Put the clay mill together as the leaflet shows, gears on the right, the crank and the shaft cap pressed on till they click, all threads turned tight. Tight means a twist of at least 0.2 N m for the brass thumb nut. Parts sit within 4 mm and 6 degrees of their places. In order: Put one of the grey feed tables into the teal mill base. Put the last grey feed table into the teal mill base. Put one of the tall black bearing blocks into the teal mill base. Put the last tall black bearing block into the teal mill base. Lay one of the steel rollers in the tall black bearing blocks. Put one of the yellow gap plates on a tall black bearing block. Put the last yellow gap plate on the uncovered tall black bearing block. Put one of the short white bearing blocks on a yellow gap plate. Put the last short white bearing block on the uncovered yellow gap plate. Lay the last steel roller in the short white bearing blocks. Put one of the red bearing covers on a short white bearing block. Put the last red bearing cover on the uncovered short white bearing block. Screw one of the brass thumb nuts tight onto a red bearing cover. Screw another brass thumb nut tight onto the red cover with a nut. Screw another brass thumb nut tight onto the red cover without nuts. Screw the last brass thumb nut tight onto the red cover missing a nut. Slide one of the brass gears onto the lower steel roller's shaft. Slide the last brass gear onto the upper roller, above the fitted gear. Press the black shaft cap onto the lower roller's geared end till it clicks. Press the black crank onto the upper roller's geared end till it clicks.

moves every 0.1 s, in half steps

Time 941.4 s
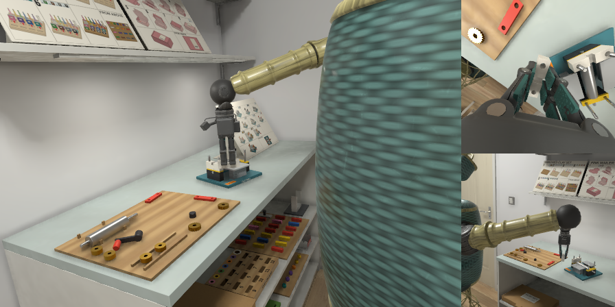C514 R495570516500600500504500600019e610478520

R522474598500546500500e527498498
R520476597502546499500e521500499
R521476595502548500500e516500500
R521476595502548500500e513496499
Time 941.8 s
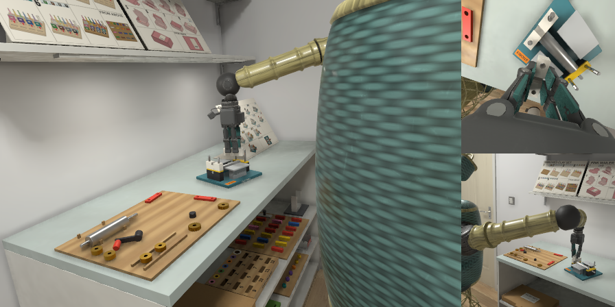C514 R500565537500600500539500592019e615478520

R522476591502544500500e509494498
R521478587500542500500e504498499
R517482576500536498500
R514490561502528499500
